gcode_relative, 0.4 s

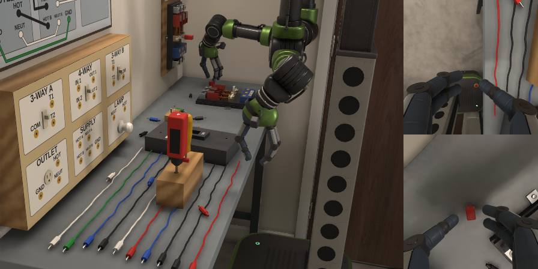R 432 -346 908, -14 -12 -98, -80 60 4, 36, tips 0 -27 145, 12 26 147, -12 26 147. L 109 510 952, 0 6 -100, 99 -13 -1, 25, tips 0 21 146, 12 -20 147, -12 -21 147. Base. Camera -35 1703 1492, 22 -90 -38, -97 -25 4

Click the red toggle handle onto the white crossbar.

T1 G91 G1 X-0.3 Y-0.4 Z-17.7 A0.0 B0.1 C1.4 S21.3
T1 M100 (thumb) 0.0 5.3 0.0
T1 M100 (index) 0.0 -2.9 0.3
T1 M100 (middle) 0.0 -5.1 0.0
T2 G91 G1 X0.0 Y0.0 Z0.0 A0.0 B0.0 C0.0 S25.3
